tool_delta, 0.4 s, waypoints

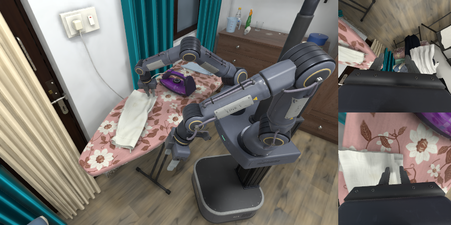R -118 719 970, 16 98 16, 97 -13 -19, 27. L 1 593 390, -34 94 -5, 13 0 -99, 60. Camera 1615, 0 67 74, 100 0 0

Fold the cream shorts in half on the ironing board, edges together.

R496497519499499499491 L500500500
